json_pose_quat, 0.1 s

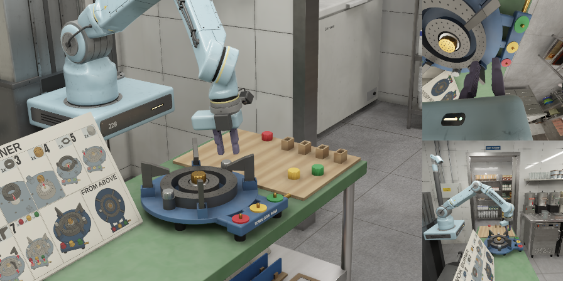R 672 -146 162, 10 8 -99, 93 35 12, 23. Base. Camera 1540 -1277 746, -59 72 -37, 78 62 -4
{"arm": {"position": [0.672, -0.146, 0.162], "rotation": [0.020, 0.565, 0.823, 0.062], "gripper": 0.023}, "base": [0.000, 0.000, 0.000]}

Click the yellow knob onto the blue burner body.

{"arm": {"position": [0.677, -0.093, 0.161], "rotation": [0.021, 0.669, 0.735, 0.110], "gripper": 0.039}}
